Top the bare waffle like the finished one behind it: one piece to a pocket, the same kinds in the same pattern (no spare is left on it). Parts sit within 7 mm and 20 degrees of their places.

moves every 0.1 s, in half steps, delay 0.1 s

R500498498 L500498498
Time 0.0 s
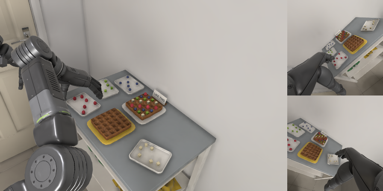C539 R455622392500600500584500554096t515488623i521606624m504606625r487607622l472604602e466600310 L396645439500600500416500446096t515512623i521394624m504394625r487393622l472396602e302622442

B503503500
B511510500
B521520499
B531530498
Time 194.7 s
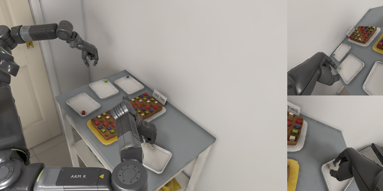C539 R514696411499600500599500512008t515530625i515563625m507543574r490540566l479539560e499642329 L439663510500600501407500462009t515470625i515436626m507456574r490460566l479461560e339629503

R498498498
hold
hold
hold
R500498498
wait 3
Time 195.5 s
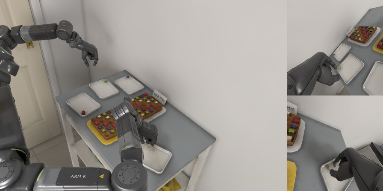C539 R515696410500600500600500509008t515530625i515563625m507543574r490540566l479539560e499642329 L439663510500600500407500462009t515470625i515436626m507456574r490460566l479461560e339629503

R500510498500512500500
R500520498500520500500
R500520498500516500500
R500512498
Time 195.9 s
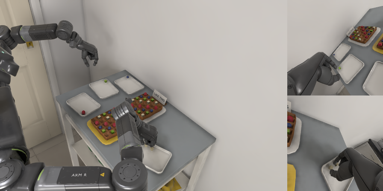C539 R516699410500600500600500501008t515530625i515563625m507543574r490540566l479539560e499644331 L439663510500600501407500462009t515470625i515436626m507456574r490460566l479461560e339628503

R500506496
hold
hold
hold
Rt500507499i500496500
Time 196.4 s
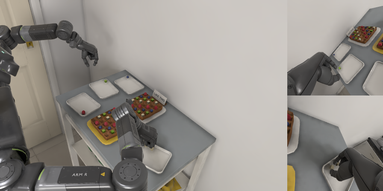C539 R516701410500600500600500499008t515530625i515563625m507543574r490540566l479539560e499645331 L439663510500600501407500462009t515470625i515436626m507456574r490460566l479461560e339628503

R500500498
Rt500506500
Rt500499500i500498500
Rt501503499i501496499m500500499r500500499l500500499
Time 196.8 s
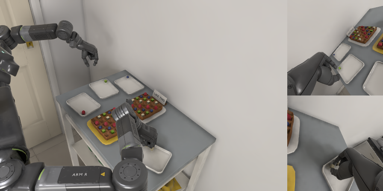C539 R516701410500600500600500499001t515535624i515561625m507543574r490540566l479539560e499645331 L439663510500600501407500462009t515470625i515436626m507456574r490460566l479461560e339628503

Rm500500497r500500497l500500497
Rt501505499
R498498498t500505499i500497499m500500497r500500497l500500497
R498492498m500500497r500501498l500501498
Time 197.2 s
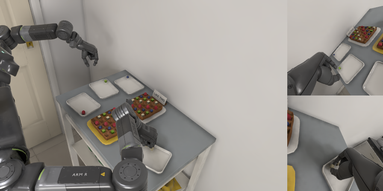C539 R516701410500600500600500499001t515535624i516559625m507543571r490540563l479539557e499645331 L439663510500600500407500462009t515470625i515436626m507456574r490460566l479461560e339629503

R498482498t500504499r500501498
R498462498
R494444498500496500500
R474438501500484500500
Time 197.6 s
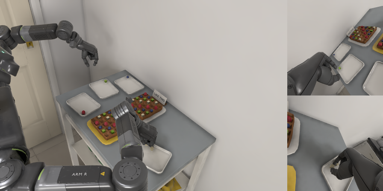C539 R515697410500600500600500499001t515536624i516560625m507544569r490541561l478540555e499643331 L439663510500600500407500462009t515470625i515436626m507456574r490460566l479461560e339629503

R448446507500472500500
R426464510500464500500
R415482513500462500500
R407494515500462502500
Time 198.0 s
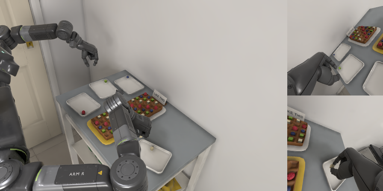C539 R508687412500600500599500513001t515536624i516560625m507544569r490541561l478540555e499638330 L439663510500600501407500462009t515470625i515436626m507456574r490460566l479461560e339628503

R407496515500462502500
R409498513500462500500
R409502513502464500500
R417510512502464502500
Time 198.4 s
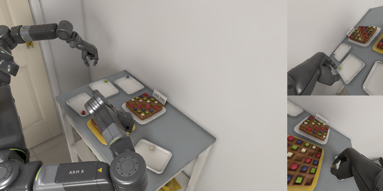C539 R486686415500600499590500543001t515536624i516560625m507544569r490541561l478540555e499637333 L439663510500600500407500462009t515470625i515436626m507456574r490460566l479461560e339628503

R430516510500466502500
R456516504500476500500
R480512499500488500500
R494506498
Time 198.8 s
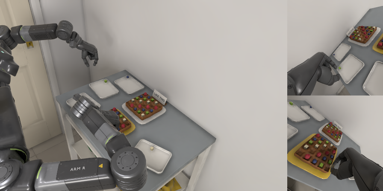C539 R472689418500600500578500563001t515536624i516560625m507544569r490541561l478540555e499638337 L439663510500600500407500462009t515470625i515436626m507456574r490460566l479461560e339628503

hold
hold
hold
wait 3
R500508498
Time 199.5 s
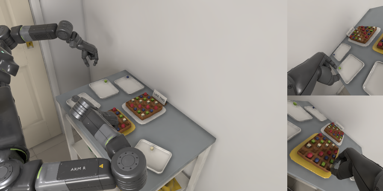C539 R471690418500600500577500564001t515536624i516560625m507544569r490541561l478540555e499639337 L439663510500600501407500462009t515470625i515436626m507456574r490460566l479461560e339628503

R500516500
R498518500
R498514498
R500508496
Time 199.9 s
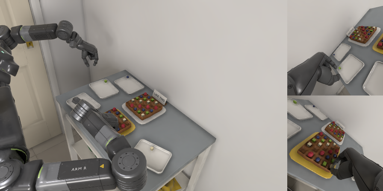C539 R471694418500600500577500564001t515536624i516560625m507544569r490541561l478540555e499640338 L439663510500600500407500462009t515470625i515436626m507456574r490460566l479461560e339628503

R500502496
hold
hold
R498498500t500502499i500498499
R498500500t499500500i500499500
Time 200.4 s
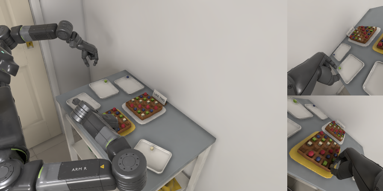C539 R471694418500600500577500564001t515536624i516560625m507544569r490541561l478540555e499641338 L439663510500600501407500462009t515470625i515436626m507456574r490460566l479461560e339628503

Rt500499500i500501500
Rt500498500i500502500
R500490498t501498500i500503500
R504480498t500498500
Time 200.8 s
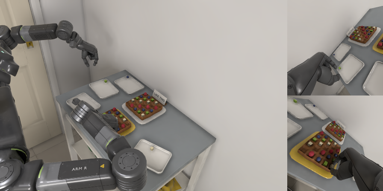C539 R471695419500600500577500564003t515534624i516561625m507544569r490541561l478540555e499641338 L439663510500600500407500462009t515470625i515436626m507456574r490460566l479461560e339628503

R516454501500498500500t500497500i499501500m500500502r500500502l500500501
R530430504m500499503l500499503
R542412506500498500500m500499503r500500502
R550406507500496500500m500500502r500500502l501499503
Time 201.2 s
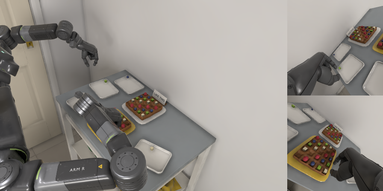C539 R476684420500600500576500565007t515531624i515563625m507543571r490541563l478540557e499637336 L439663510500600501407500462009t515470625i515436626m507456574r490460566l479461560e339628503

R553408509m500500502r500500502
R551418509502496500500
R536444506m499501502r500499501
R520470501r500499501
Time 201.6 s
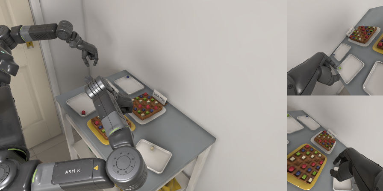C539 R486666422500600500574500567007t515531624i515563625m507543573r490541565l479539559e497630332 L439663510500600501407500462009t515470625i515436626m507456574r490460566l479461560e339628503

R508486500
hold
R500498496
hold
hold
